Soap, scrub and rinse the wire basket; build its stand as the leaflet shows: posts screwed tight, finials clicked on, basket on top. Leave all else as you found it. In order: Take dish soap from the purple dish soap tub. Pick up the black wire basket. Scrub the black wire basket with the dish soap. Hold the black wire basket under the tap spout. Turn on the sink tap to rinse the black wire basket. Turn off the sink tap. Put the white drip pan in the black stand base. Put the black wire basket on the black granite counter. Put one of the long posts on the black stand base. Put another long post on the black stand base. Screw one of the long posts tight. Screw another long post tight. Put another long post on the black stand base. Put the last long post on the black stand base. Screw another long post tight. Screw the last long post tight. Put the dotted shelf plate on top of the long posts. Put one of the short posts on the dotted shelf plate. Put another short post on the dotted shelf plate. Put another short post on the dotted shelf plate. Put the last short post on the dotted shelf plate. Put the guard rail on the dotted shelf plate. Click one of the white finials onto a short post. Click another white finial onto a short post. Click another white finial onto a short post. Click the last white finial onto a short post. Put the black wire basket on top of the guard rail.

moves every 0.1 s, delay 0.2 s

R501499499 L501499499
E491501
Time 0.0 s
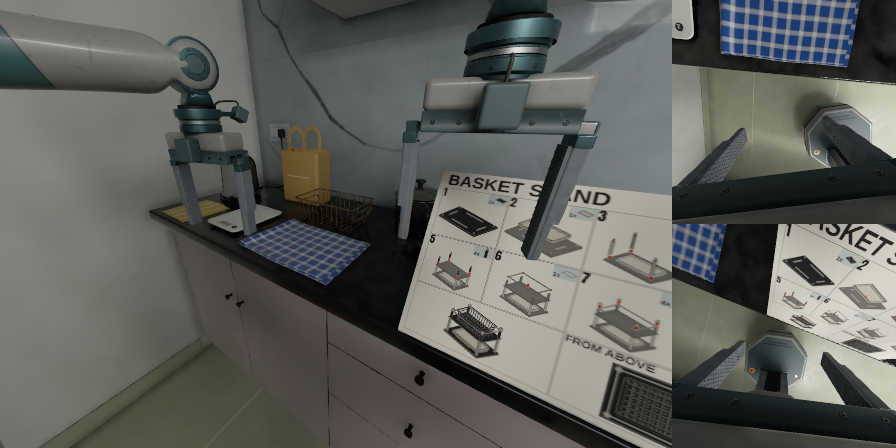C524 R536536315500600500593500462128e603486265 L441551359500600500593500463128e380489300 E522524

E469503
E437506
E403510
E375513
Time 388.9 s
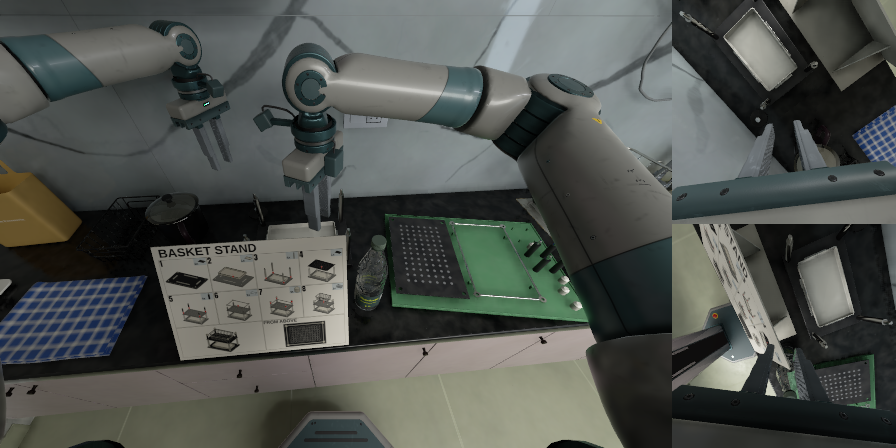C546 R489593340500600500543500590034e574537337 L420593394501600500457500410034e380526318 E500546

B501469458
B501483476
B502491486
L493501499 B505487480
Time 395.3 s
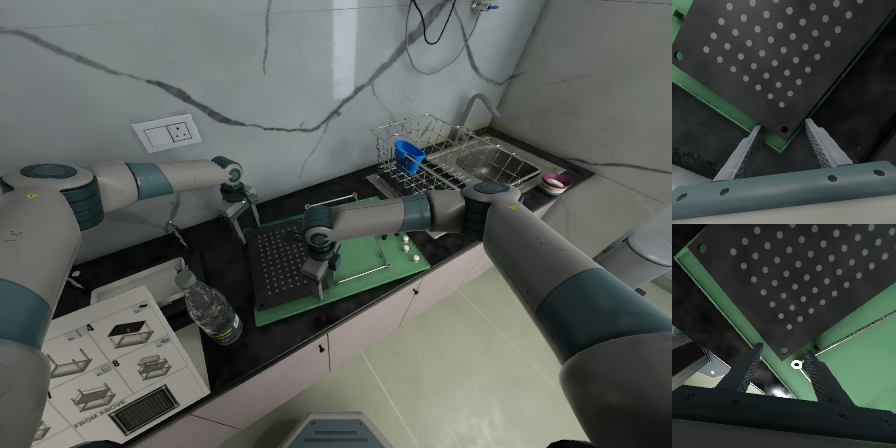C546 R489663342501600503543497590071e572581335 L420665395500600500458500409072e383565325 E500546

L500499501
hold
hold
hold
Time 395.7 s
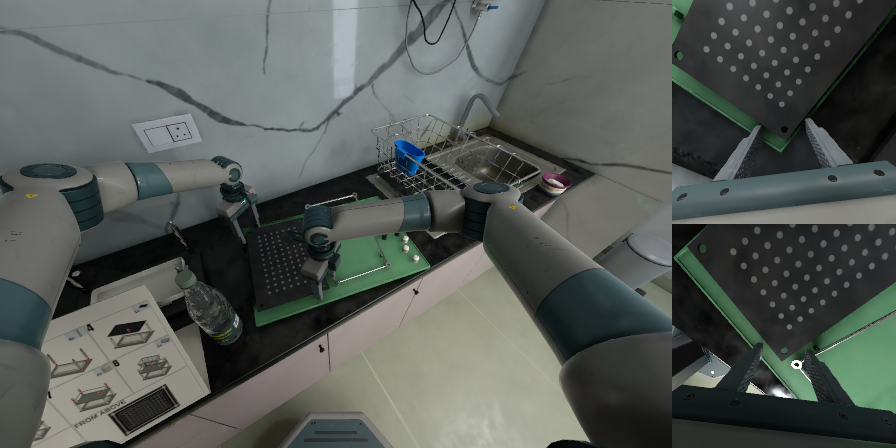C546 R489663342502600503543497590071e572581335 L420665395500600500458500409072e383565325 E500546

R500507499497499502495 L501499500500499500495
hold
R500507499497499502495 L501499500500500500495
R501507499
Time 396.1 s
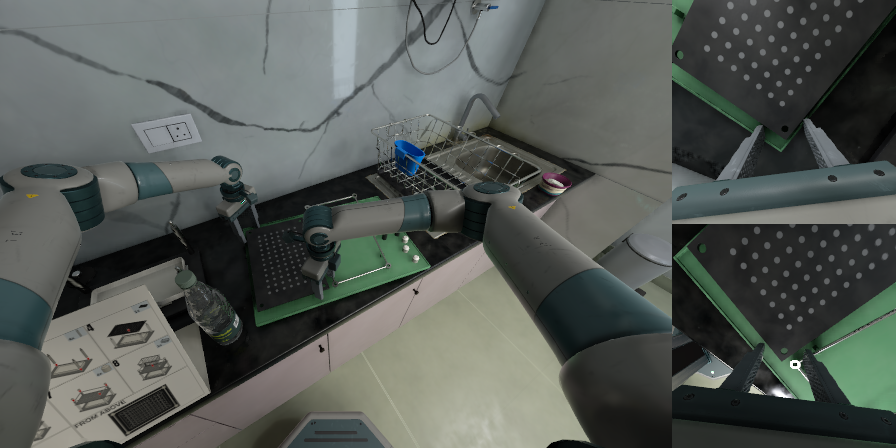C546 R489663341501600502543497590066e572581335 L420665395500600500458500409067e383565325 E500546

R501507499498499501495 L501499500500500501495
hold
R501507499498500501495 L501500499500500500495
hold
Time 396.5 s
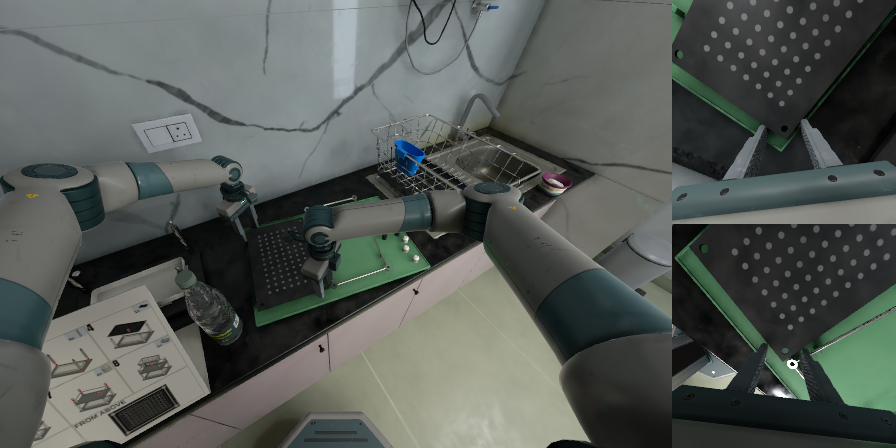C546 R489663342501600502542497591055e572581335 L420665395500600500458500409056e384564325 E500546

R500506499498500502495 L503500498500500500495
L503500498500500500500e503497501
R499506500498500502495 L504500497500500500495e504499503
hold
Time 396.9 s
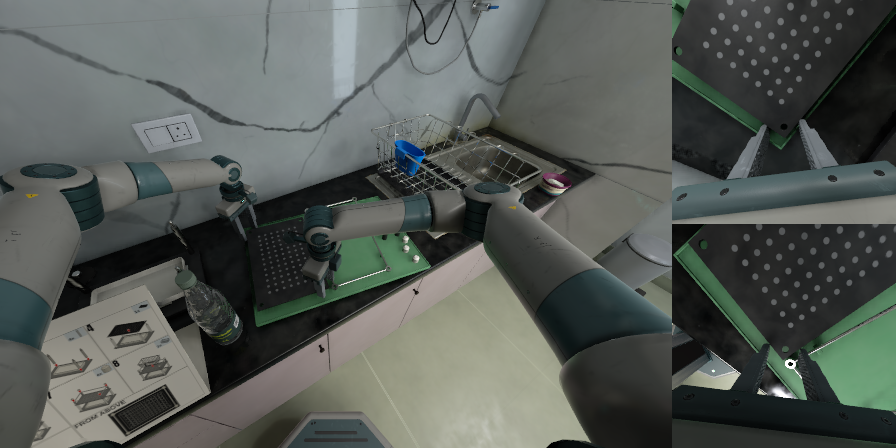C546 R490663341502600502542498591049e572581335 L419665396499600501459500409050e383564325 E500546

R498506500498500502495 L506500496499501499495
hold
R497505501499500503495 L506500496499501499495
R497501501
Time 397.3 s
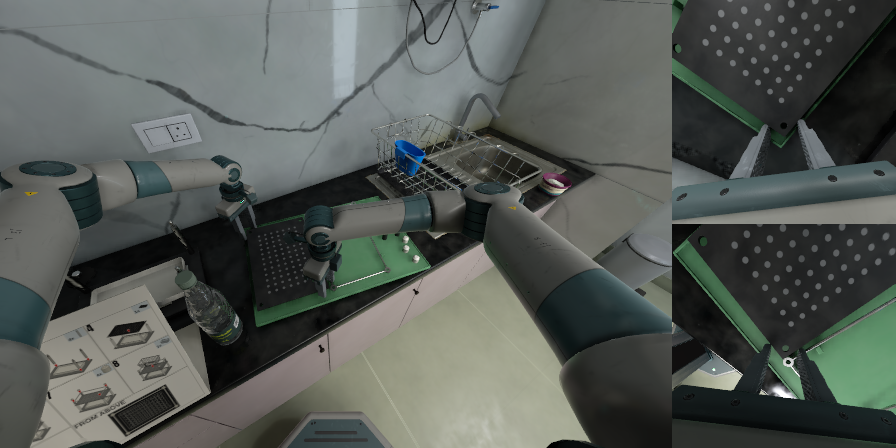C546 R490664340502600500542499591044e572582334 L418665396499600501459501409045e383563325 E500546

R496500502501500502495 L506499495499501498495
L507499495499501498504
R496499502 L507500494498501498504
hold
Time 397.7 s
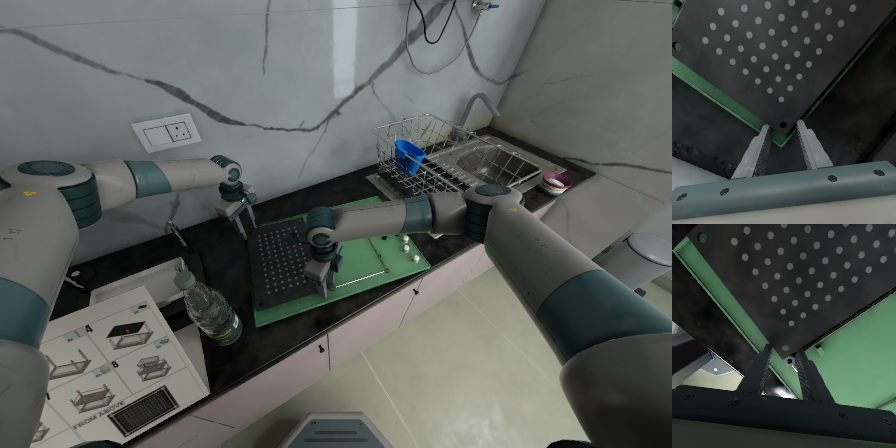C546 R490665340501600499541500591041e573582334 L418665396499600502459501409042e383563324 E500546

R496499502501501502495 L508500494498501499504
hold
R496499503501501502504 L508499494498501498504
L508500493498501498500
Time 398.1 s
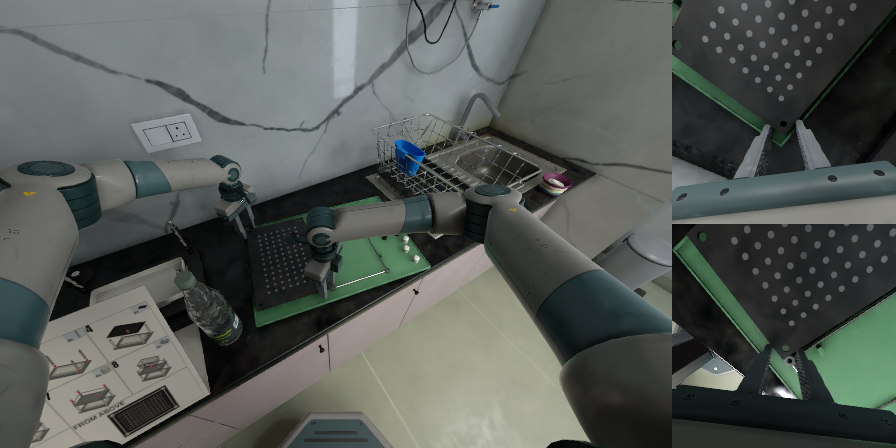C546 R491665340502600499542500591040e573582334 L418665396498600502459501409040e383563324 E500546

R495498503502500502504 L509500493
L509500494498501498504
hold
hold
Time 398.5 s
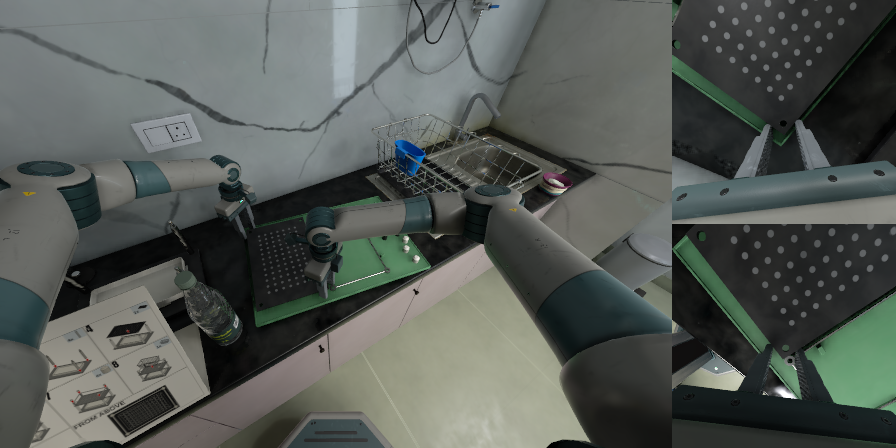C546 R491665340502600499541500591038e573582334 L418665396498600502459501409038e383563324 E500546

hold
R498483505501500502500 L511484492
R504468508501498502500e509479504 L514470491498499498500
R520457517502494502504e524470503 L522459489499494498500
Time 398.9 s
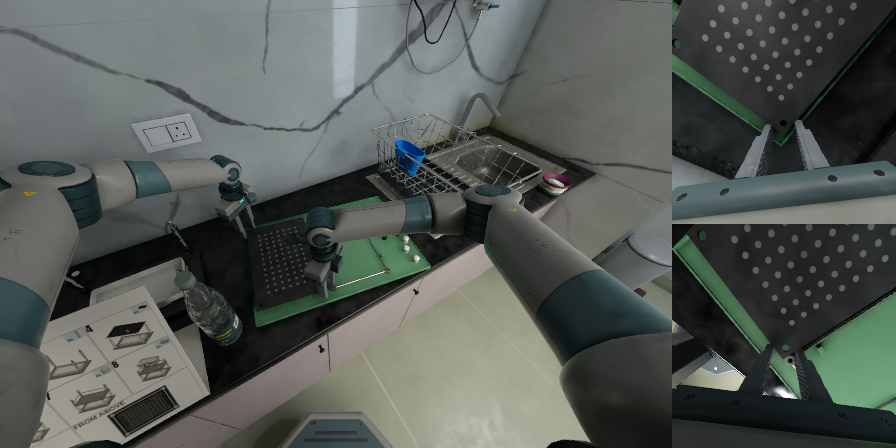C546 R491665339502600499541500591038e573582334 L418664396498600501459501409037e383563324 E500546

R535456525502489503500e538465500 L531459485499489498504
R548460532502486503500 L538462482498486498500
R553461536502484503500 L543464480498485497500
R553462539502483503500e533481493 L545465480498484497500e509480506
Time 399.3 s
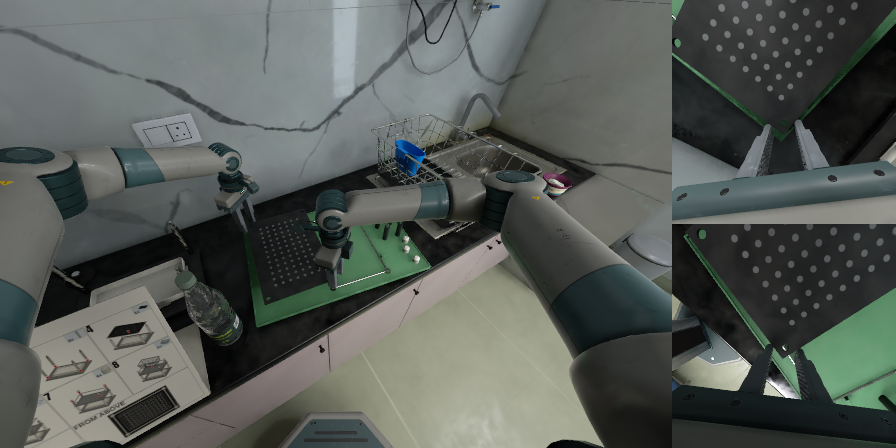C546 R502653345502600499531500595037e584572334 L423652394497600502469501405037e382555324 E500546

R552461539502483503500e545473487 L546465479498484497500e511480505
R550461539502483503504 L548464478498483496500e513480507
R550460540502483504500 L551464478498484496504e515479507
R549461540502482503500 L553463477498483496500
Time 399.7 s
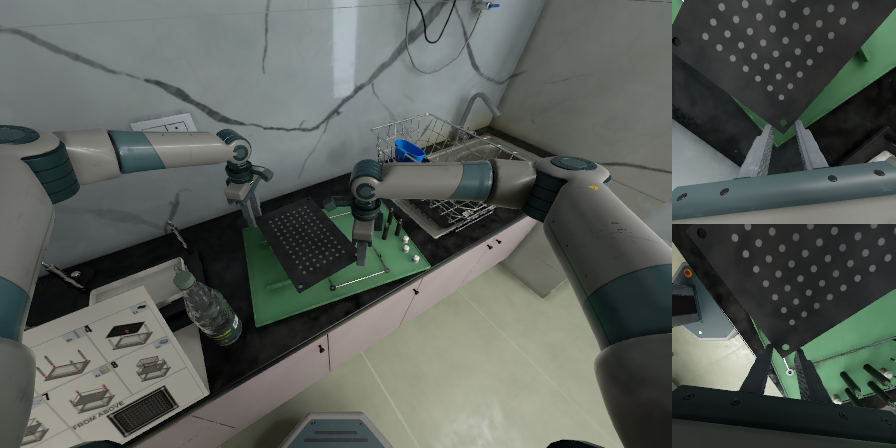C546 R521642356503600499512501599036e599563330 L434641389497600502489502401036e383548325 E500546

R548460540501482503500 L555463477499483497500
R546460541502482503500 L557462477499483496500
R545459541501481503500 L559462477499483496500
R543459541501481503504 L561461477499483496500
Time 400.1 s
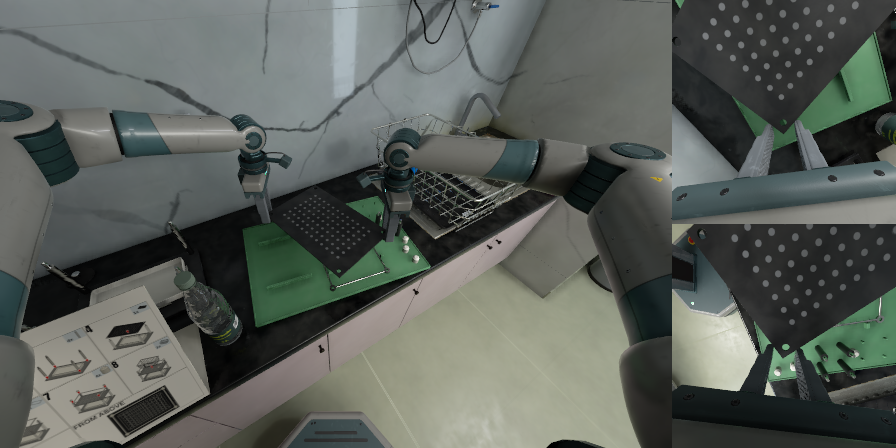C546 R539630369503600499491501600035e610555325 L447630383496600501510502401035e388540327 E500546

R542458541501481503500 L564460477499482496500e533478511
R540458541501481504500 L566459477499482496504e537476511
R539458541501480504500 L569458478500482496500e541474510
R537458541501479504500 L571458478500482496500e543475509
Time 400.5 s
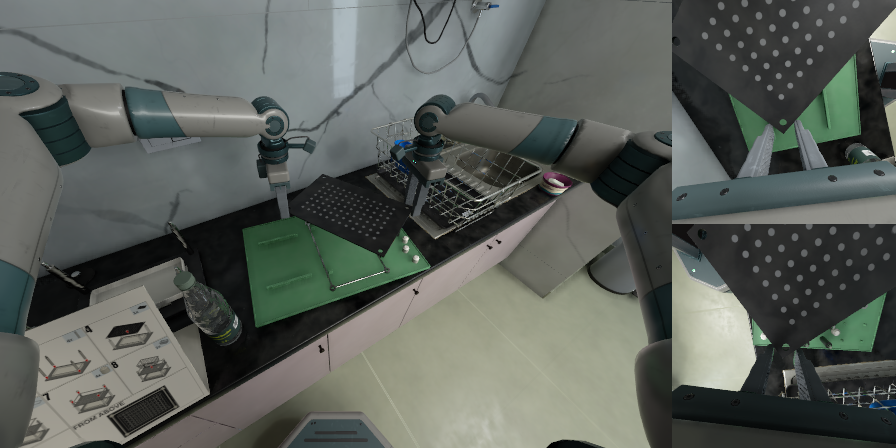C546 R557618383503600499470502595035e614550322 L464618376496600500532502405035e397532330 E500546

R534459539501480503500 L571459479501482496500e547477509
R526463532501483503504 L564464482501484495500e541482507
R517470524501486503500 L553471486501488495500e534486505
R505480514 L537480492501493495500
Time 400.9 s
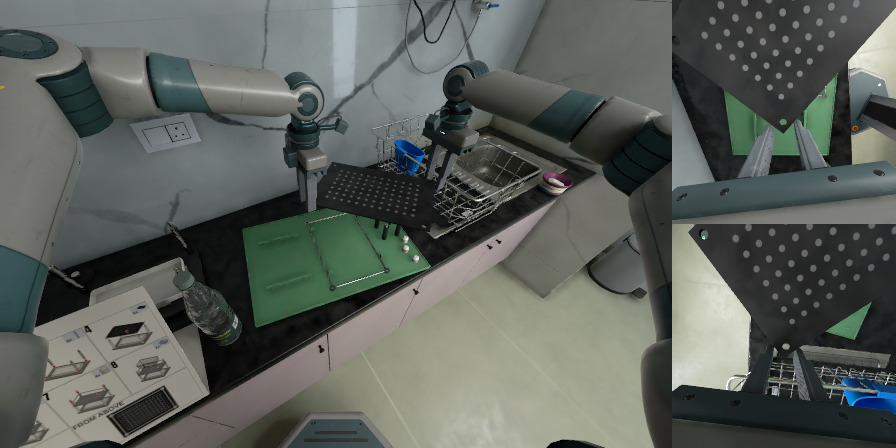C546 R572606397503600499450502586034e613544323 L483606370495600500551502414034e410523332 E500546

hold
L514494499501500495504
hold
hold
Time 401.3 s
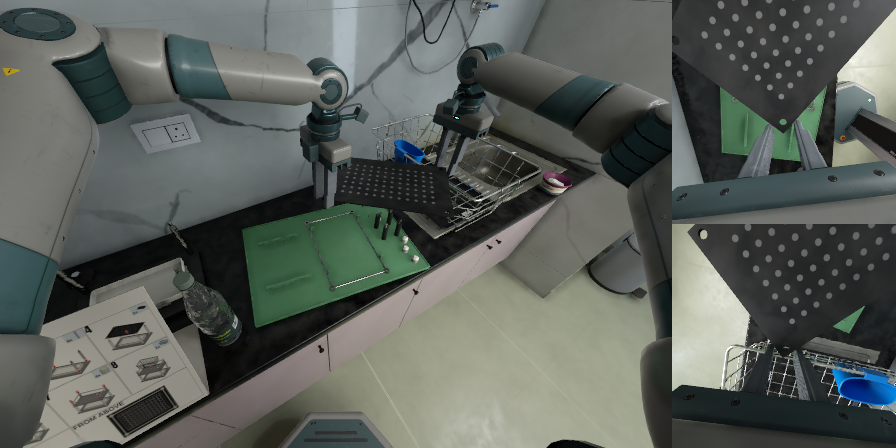C546 R577602401503600500444501583034e611542323 L489602367496600499558502418034e415520332 E500546

hold
hold
hold
B499503504
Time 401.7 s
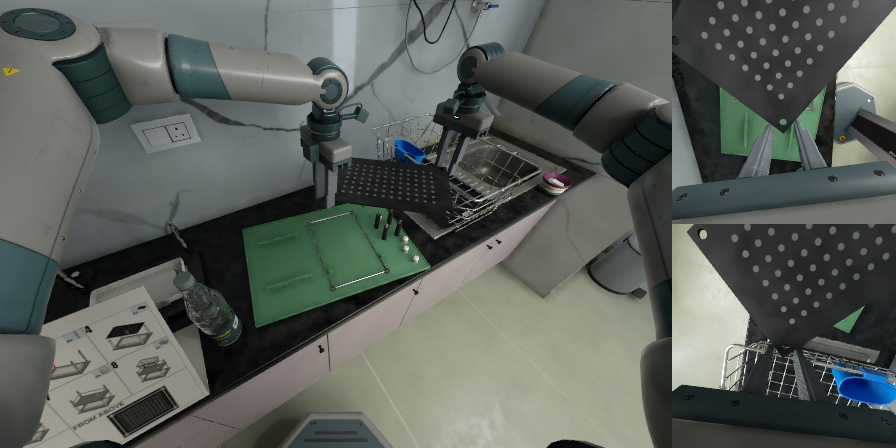C546 R577602401503600501444501583033e611542323 L490602367496600499558502418034e415521332 E500546

B496511517
B492522534
R480494495 B488533550
B484541561
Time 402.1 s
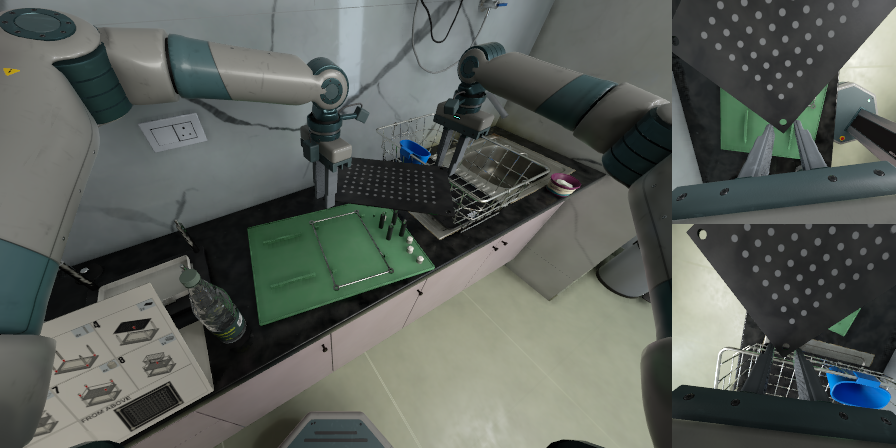C546 R576603401502600501444501583033e608542323 L488602367495600499558502418034e412520332 E500546

B482545568
B482545568
B484541563
B487533551
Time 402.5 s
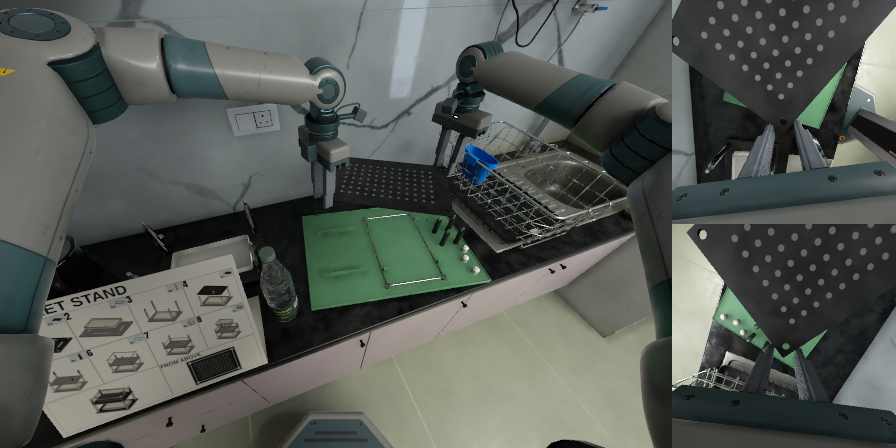C546 R577602401504600501444502583033e613542323 L489602367497600499558501418034e416520332 E500546

B491522536
B496511519
B499508513
B501514521
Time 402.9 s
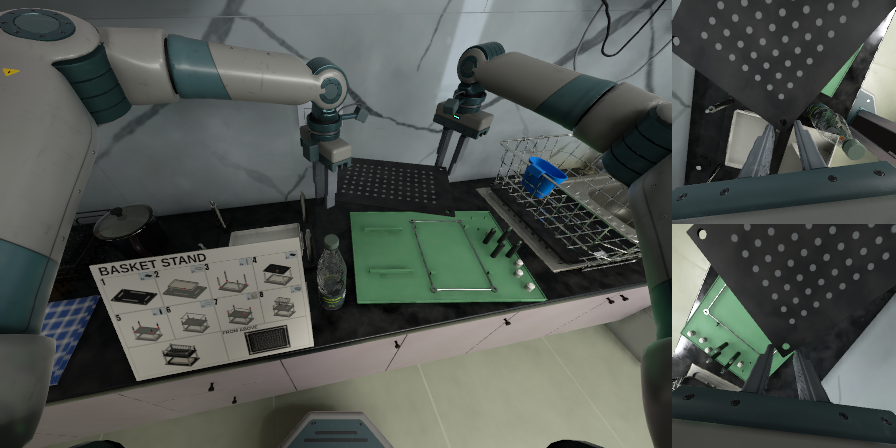C546 R578601401504600501444501583033e614542324 L490602368497600499558501418034e418521333 E500546

B500526538
L500496501 B500537553
B499545564
B499548569
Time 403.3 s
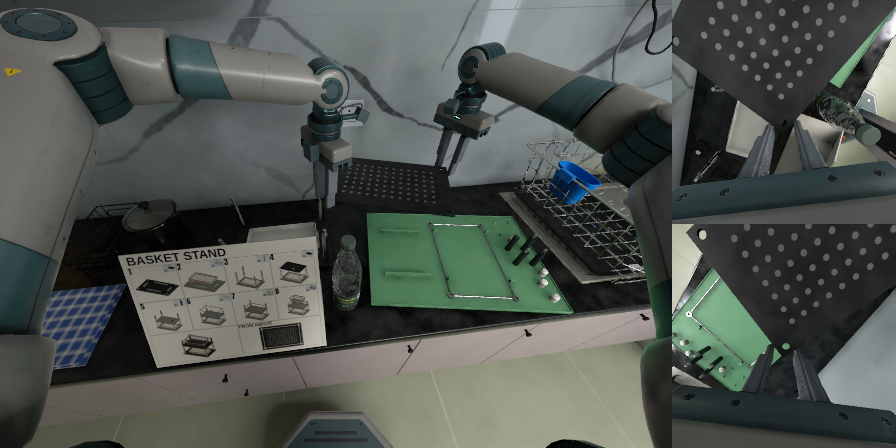C546 R575603401502600501444500583033e607542323 L488602367495600499557502418034e411520332 E500546

B498547567
B499542559
B499533547
B500521532
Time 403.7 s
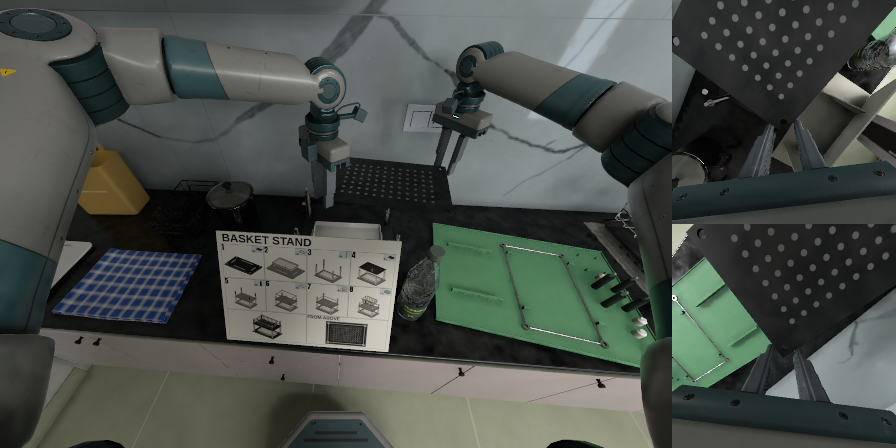C546 R577602401504600501444502583033e614542322 L490603367497600499557501418034e417520332 E500546

B500509516
hold
hold
hold
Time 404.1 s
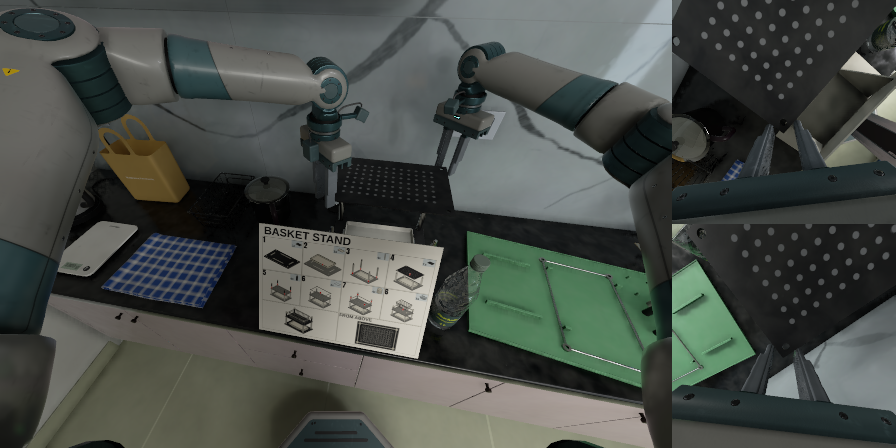C546 R578602401503600501444501583033e613542323 L490602367497600499557501418034e417521332 E500546

hold
hold
R482507496499499503500 L506508500
R484520497499498503500 L508520500501500496500
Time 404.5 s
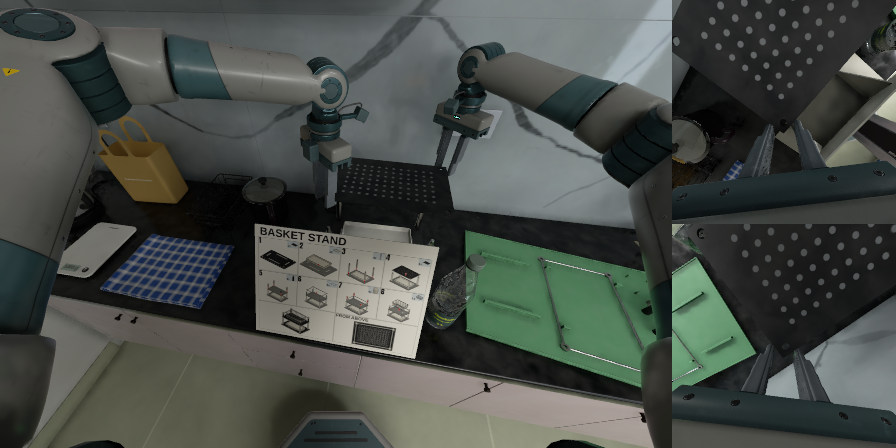C546 R577602401503600501444501583033e611542323 L489602367497600499558501418034e415521332 E500546

R484534498 L509533499
R483540499499497504500 L508540499501499496500
R482543499 L507542499502499496500e501527507
R481542498499497504500 L506542499502499496500e501526506
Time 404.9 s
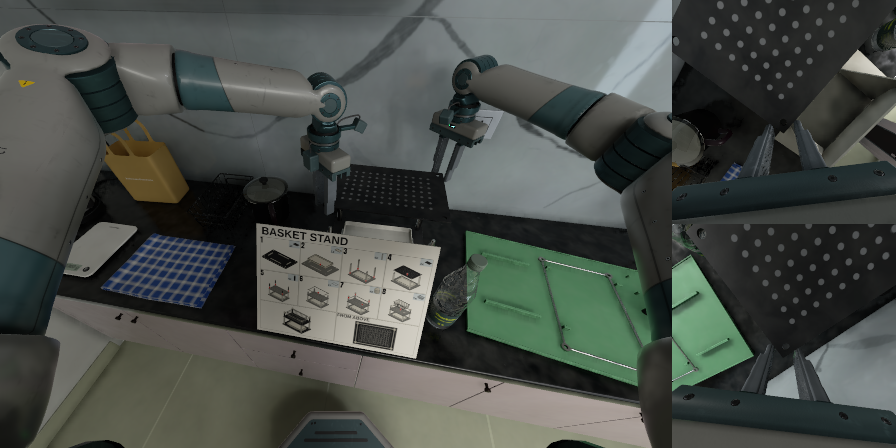C546 R576611402503600501443501582033e611547324 L489612367497600499559501419033e415526334 E500546

R482535498 L506535499e502522505
R484527497 L507526499
R485515496 L508514501
L509505501
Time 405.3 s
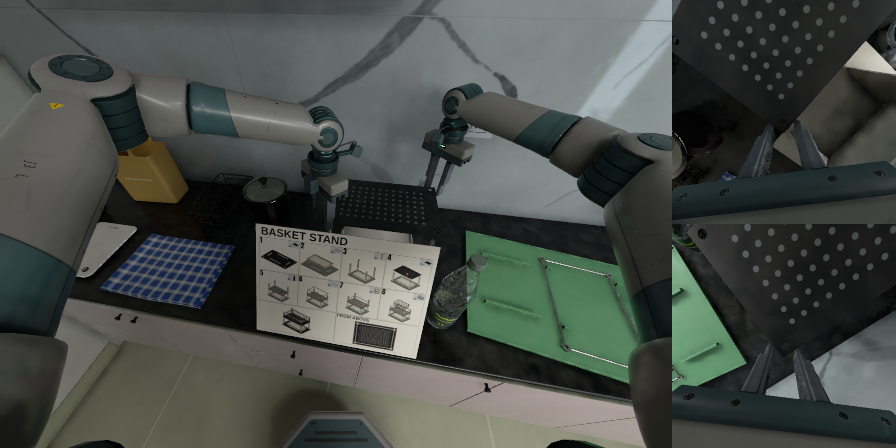C546 R575624402503600500441501581033e610554325 L488625366497600499560501420033e415533335 E500546

hold
hold
R486498496
hold
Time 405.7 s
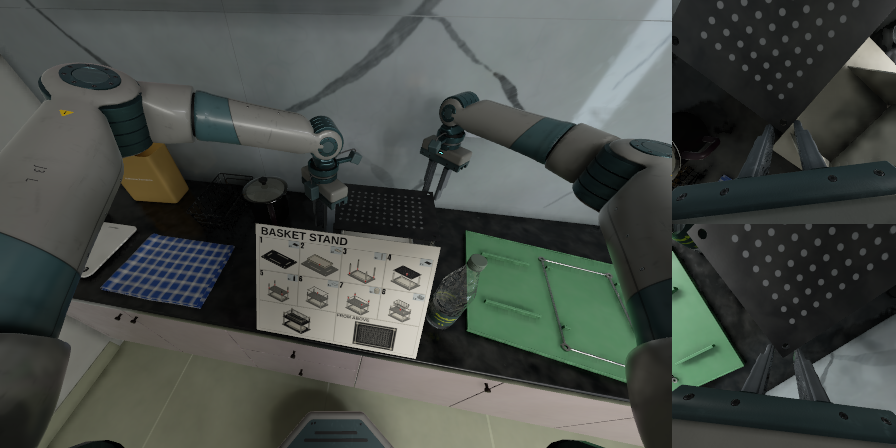C546 R574626402503600501441501581033e610555325 L488627366497600499560501420033e415534336 E500546

R487499496499499503500 L510497502
R489499496 L512498502
R489502496 L512501502
R489506496 L512505501
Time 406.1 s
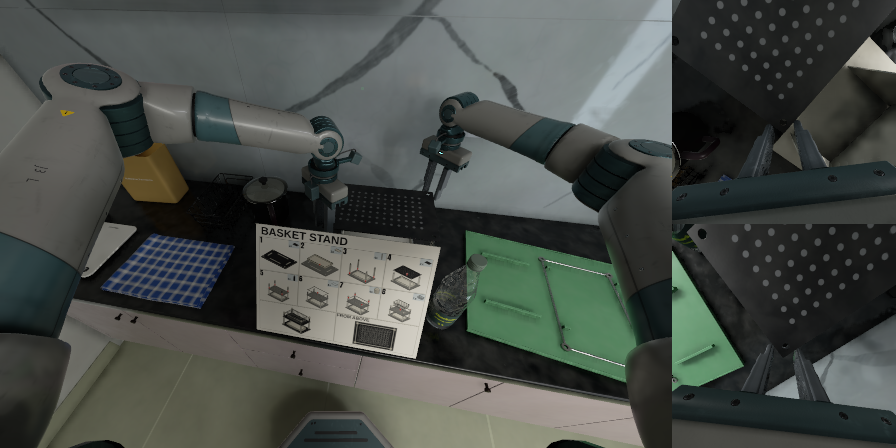C546 R575627403503600501441501581033e610555325 L489627366497600499560501420033e415534336 E500546

R488510496 L510508501
R487512496 L510510502
R486512496 L509510502
R486511496 L509510502
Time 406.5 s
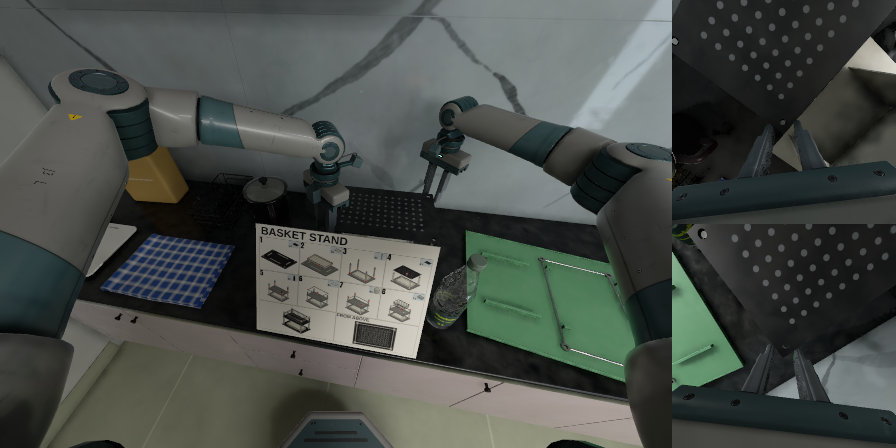C546 R575630403503600501441501581033e610557325 L489631366497600499560501420033e416536336 E500546

R486508496e492504504 L509507501
L509503501
R486500496
hold
